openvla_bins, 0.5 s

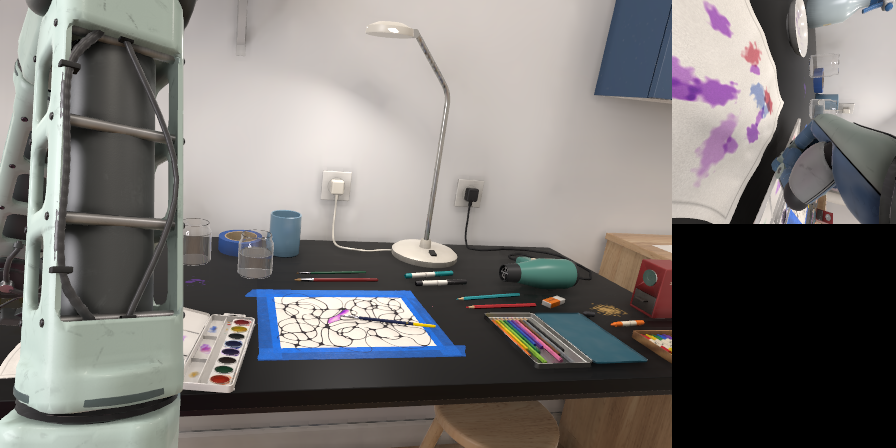R -315 169 765, 57 79 21, 0 -26 96, 0, tips 18 37 67, 15 40 104, 5 36 63, -9 34 56, -19 32 50. Camera 430, 10 -96 -27

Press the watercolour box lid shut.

153 97 119 128 128 128 0 128 128 128 128 128 128 128 128 128 128 128 128 128 128 128
